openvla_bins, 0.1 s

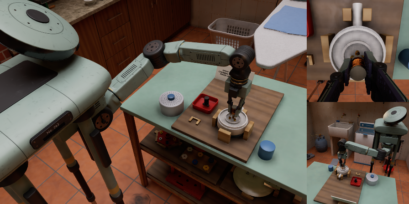R 332 30 1025, 10 75 66, 79 34 -51, 21. Camera 1696, -10 -75 -66

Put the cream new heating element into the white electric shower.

128 128 130 128 128 128 19
